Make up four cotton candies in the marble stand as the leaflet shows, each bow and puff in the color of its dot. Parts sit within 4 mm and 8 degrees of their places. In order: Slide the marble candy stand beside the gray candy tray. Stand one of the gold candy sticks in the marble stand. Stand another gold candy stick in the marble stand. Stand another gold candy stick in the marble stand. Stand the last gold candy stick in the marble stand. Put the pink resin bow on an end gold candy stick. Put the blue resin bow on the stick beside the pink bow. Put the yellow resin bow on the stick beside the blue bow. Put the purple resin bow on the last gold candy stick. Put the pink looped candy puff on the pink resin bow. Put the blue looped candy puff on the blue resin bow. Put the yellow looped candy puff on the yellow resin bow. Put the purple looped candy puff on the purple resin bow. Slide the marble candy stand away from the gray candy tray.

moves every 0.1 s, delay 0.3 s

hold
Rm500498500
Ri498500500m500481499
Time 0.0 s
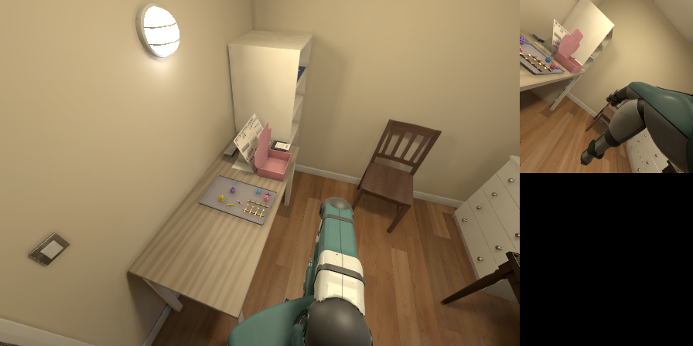C544 R553733340511588546530453583096t515488623i521606624m504606625e560636351 E486544

Ri496500500m500456485
Ri495500500m501444462
Rm502458456
Ri498500500m502481468
hold
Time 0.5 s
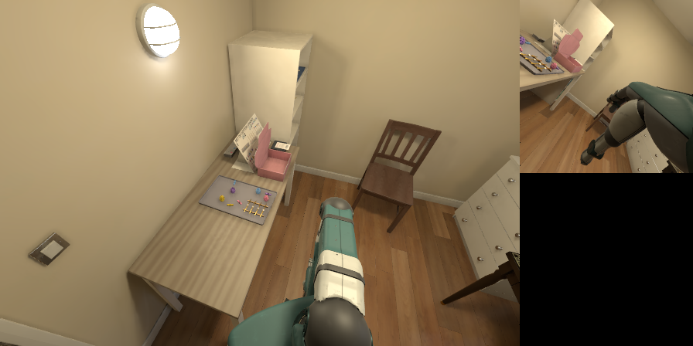C544 R553733340511588546530453583092t515488623i519606624m504585623e560636351 E486544

Rm501498493
Rt500501500i499499500m500500495
R499498503500499500500t500511501i499489501
R498496508500498500500t500514501
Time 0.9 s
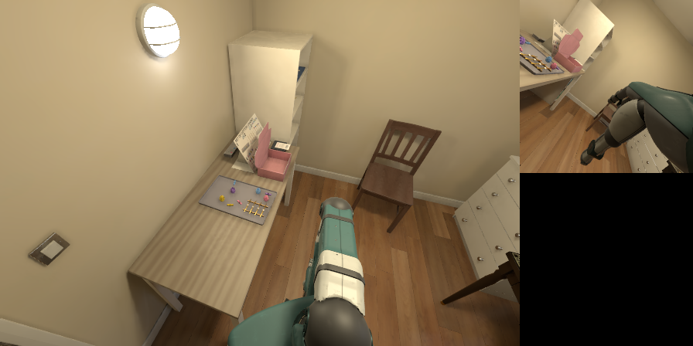C544 R553733340511588546530453583072t515488623i516605624m506544579e560636351 E486544

R497494512500497500500t500515501i500485501
R496493513499496499500t500513500i500487500
R493491516497492494500t500513500i500487500
R490486520494487488500t500513500i500489500
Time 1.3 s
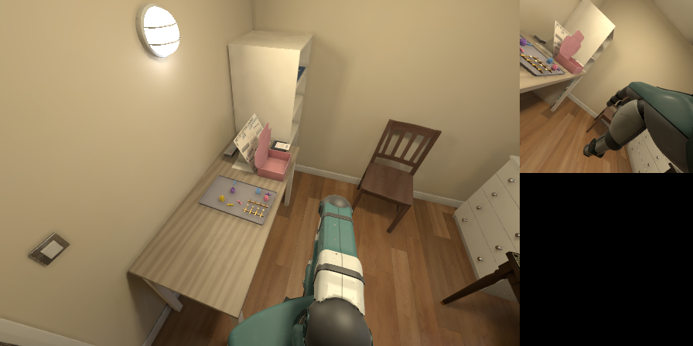C544 R552732342510588546529453583058t515497624i515596625m506544574e559635351 E486544

R486483523492483484500t500512500i500488500
R482482523491480482500t500510500i500488500
R480481521491479481500t500509500i500495500
R479481520490479482500t500502500i500495500
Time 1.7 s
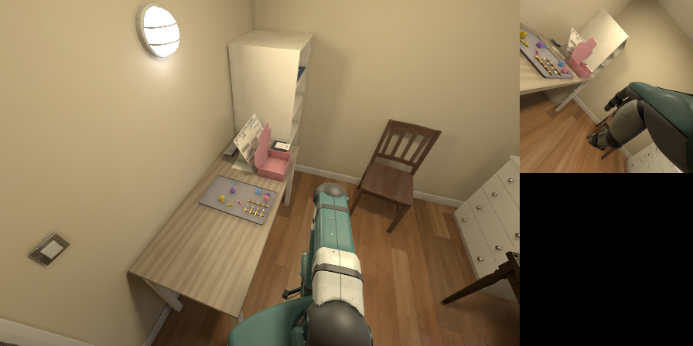C544 R549728349513589543514455588035t515512624i515581625m506544574e554624354 E486544

R478480518490479483500t500502500
R476479516490479483500t500503499i500495499
R475479515490479484500t501517496i502483496m500500497
R474478513489480486500t500506499i501493499m500500499
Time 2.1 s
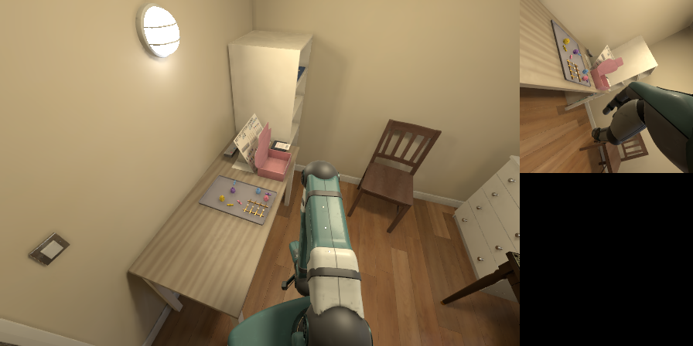C544 R541719359528589536471472591020t515523624i515570625m506544574e542602355 E486544

R474475511489480487500t501514496i502486496m500500497
R474472509490481488500t500492502i499510502m500500502
R473470507491482489500t499492502
R473468506491482490500m500500502
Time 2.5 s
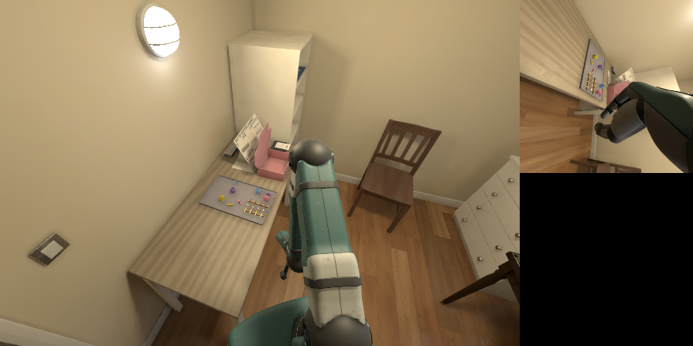C544 R531709365538586533439496579004t516533622i516559623m506544573e530579347 E486544

R473466505491483491500
R473465504491484492500
R474464503492484492500
R474462502492484492500
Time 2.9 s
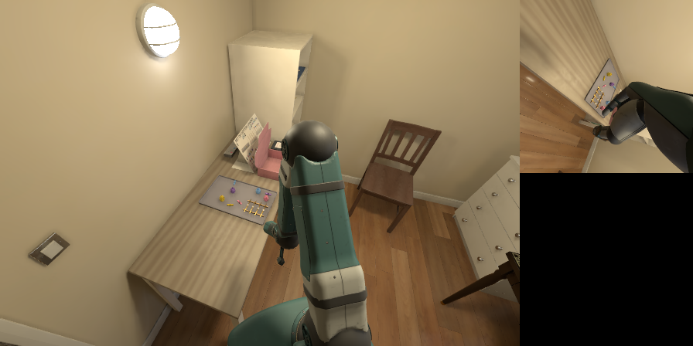C544 R520695368543584534421517558015t515526624i516568625m506544574e524558331 E486544

R474462502493485493500
R474462501493485493500
R478467500494487494500
R483474500496490496500
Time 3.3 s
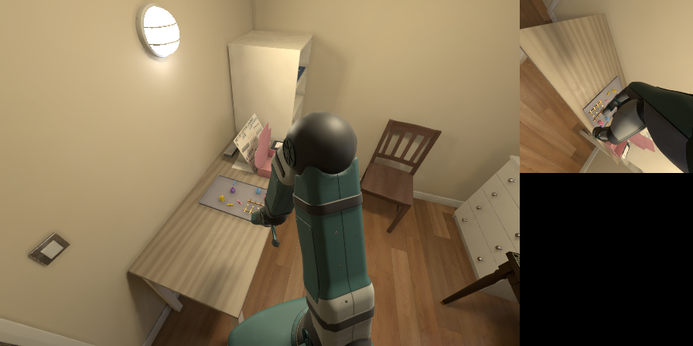C544 R508679369545582535412533535016t515525624i516568625m506544574e522545313 E486544

R489484499497494497500
hold
R499500500
hold
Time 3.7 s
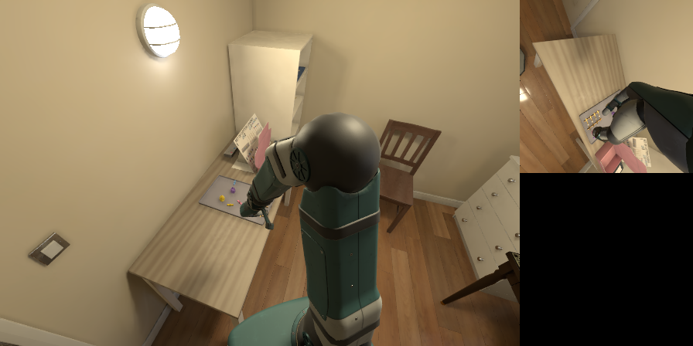C544 R500665370545581537411542517016t515525624i516568625m506544574e523539301 E486544

hold
B500500497
B498500491
B497500481
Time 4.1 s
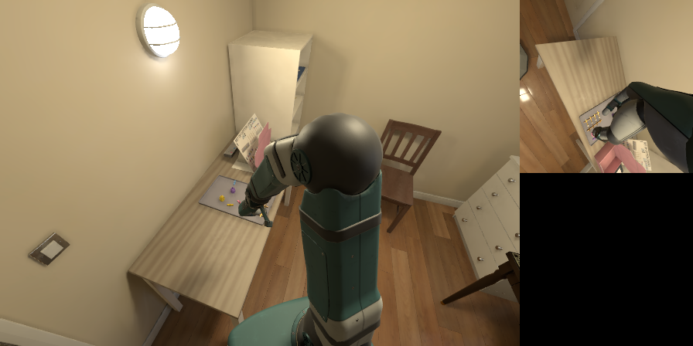C544 R499665369546581537411543515016t515525624i516568625m506544574e523538300 E486544

B495500471
R501499500 B494500461
B492500453
R501500500 B491500446
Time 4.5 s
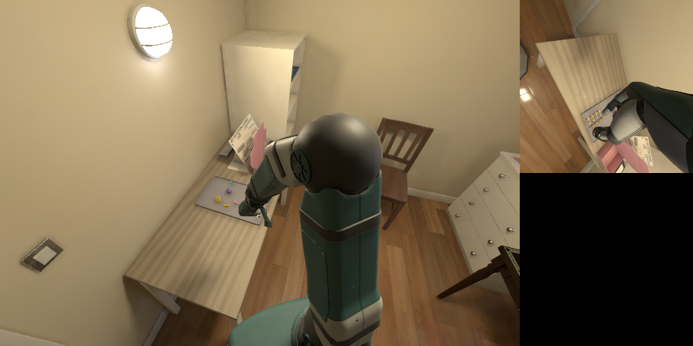C544 R500665369546581537411543515016t515525624i516568625m506544574e522538300 E486544

B489501440
B488501433
B488501428
B488501425
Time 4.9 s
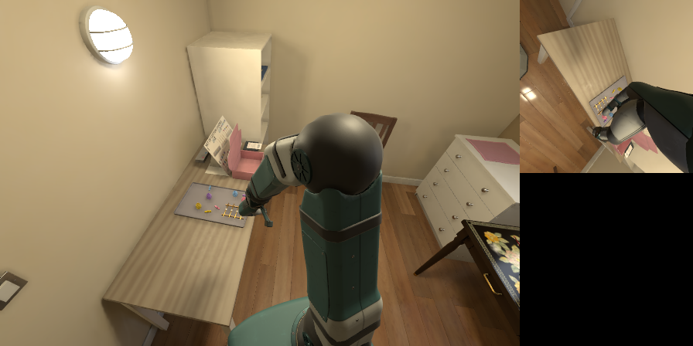C544 R500665369546581537411543515016t515525624i516568625m506544574e522538300 E486544

R500500501500501500500 B487501423
B486501421
B486501420
B486501420
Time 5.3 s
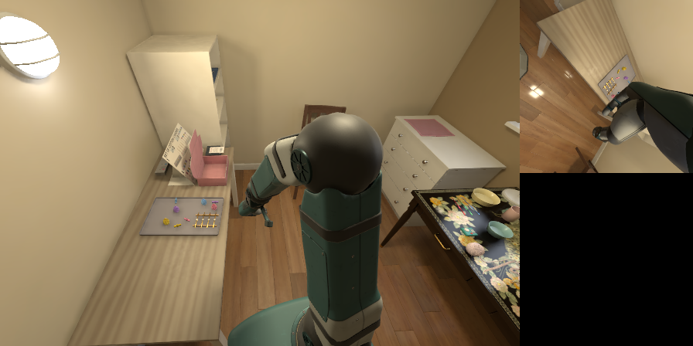C544 R500665369546581537411543516016t515525624i516568625m506544574e522538300 E486544

B487501422
R500500500 B488501425
B488501429
B489501435
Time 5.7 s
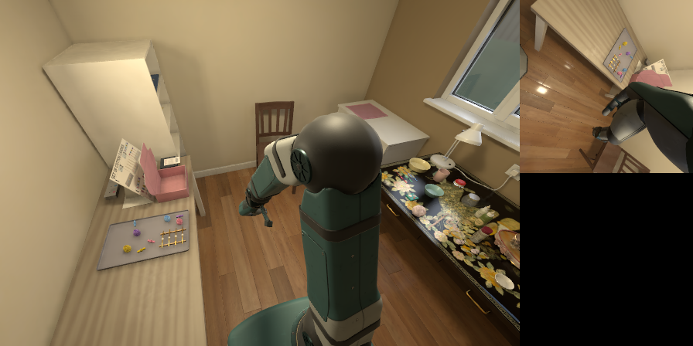C544 R500665370546581536411543516016t515525624i516568625m506544574e521538300 E486544

B490501441
B491501448
B492501455
R500500500 B494501464
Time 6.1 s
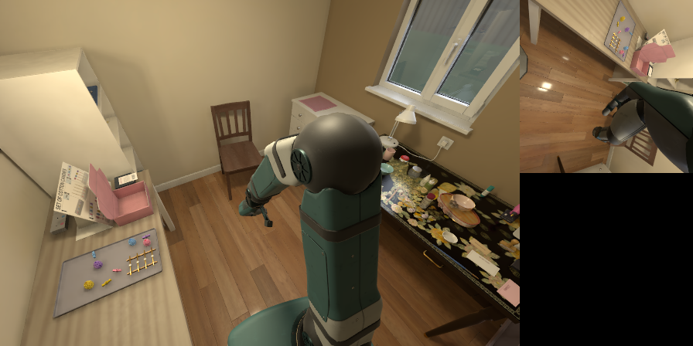C544 R500665370546581536411543516016t515525624i516568625m506544574e522538300 E486544

B495500473
R499500500 B497500482
B499500491
R499500500500499500500 B502500498
